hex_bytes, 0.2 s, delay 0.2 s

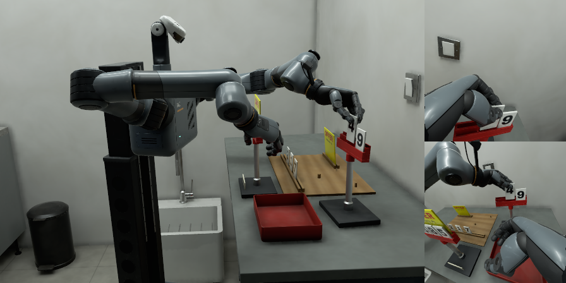R 118 298 1088, -13 70 70, 99 15 3, 40, tips 17 18 124, 26 75 125, 6 75 124, -15 75 121. L 380 242 1088, 16 63 -76, -99 4 -17, 0, tips 17 -37 123, 24 -52 125, 6 -53 123, -13 -51 121. Base. Camera 1384, -1 26 97, 100 5 0

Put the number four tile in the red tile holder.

80080080080080080096F8008008008008008008008008008008008007DC7F88207F88087F7FFF800800800800800800800800800800800800800800800
